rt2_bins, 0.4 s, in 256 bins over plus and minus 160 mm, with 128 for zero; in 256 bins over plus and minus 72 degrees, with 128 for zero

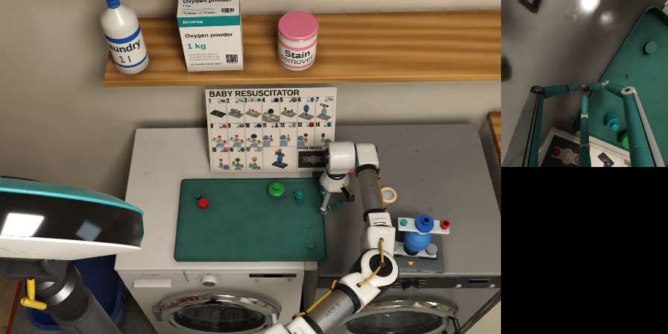R 638 -427 26, 0 0 -100, -1 100 0, 21, tips 0 -17 199, 15 9 200, -15 9 199. Base. Camera -194 -260 1564, 54 5 -84, 4 -100 -4

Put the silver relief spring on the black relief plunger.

0 128 128 125 128 128 128 226 128 128 128 127 127 128 128 128 128 128 128 128
